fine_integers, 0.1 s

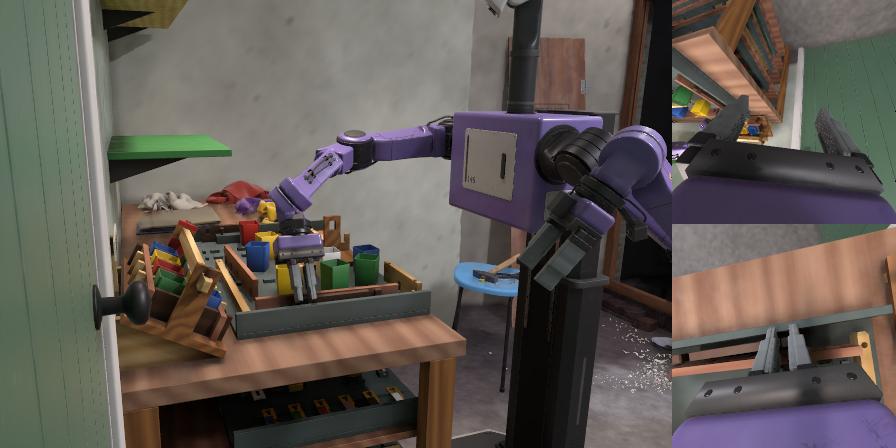R 597 76 68, 1 50 -86, 100 -1 0, 17. L 339 446 210, 52 -24 -82, 42 91 0, 94. Base. Camera 920 1124 470, -34 -91 -23, -94 35 1
59665,7631,6771,-19317,-19200,-5245,1698,33935,44568,20997,5507,24844,-1714,9400,0,0,0

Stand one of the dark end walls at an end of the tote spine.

59697,7672,6596,-19330,-19199,-5264,697,33971,44585,20981,5507,24847,-1719,9400,24,0,-1
